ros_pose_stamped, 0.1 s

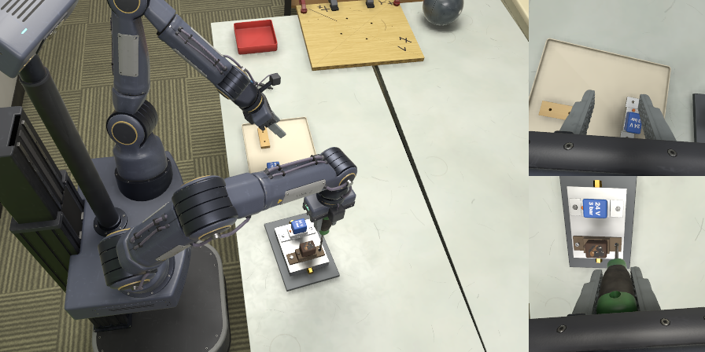R 521 -136 193, 0 0 -100, 96 28 0, 31. L 456 206 169, 54 1 -84, 13 -99 8, 51. Base. Camera 301 -703 1220, 7 57 -82, 99 -13 0
right_pose: {position: {x: 0.5211, y: -0.1363, z: 0.1927}, orientation: {x: 0.601, y: 0.799, z: 0.001, w: 0.001}}
right_gripper: {position: 0.0315}
left_pose: {position: {x: 0.4563, y: 0.2062, z: 0.1695}, orientation: {x: 0.956, y: 0.076, z: 0.283, w: 0.019}}
left_gripper: {position: 0.0505}
base: {forward: 0.0000, left: 0.0000, turn_left: 0.000}

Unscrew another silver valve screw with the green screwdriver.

right_pose: {position: {x: 0.5200, y: -0.1368, z: 0.1909}, orientation: {x: 0.390, y: 0.921, z: 0.000, w: 0.000}}
right_gripper: {position: 0.0010}
left_pose: {position: {x: 0.4564, y: 0.2063, z: 0.1695}, orientation: {x: 0.956, y: 0.076, z: 0.282, w: 0.019}}
base: {forward: 0.0000, left: 0.0001, turn_left: 0.000}
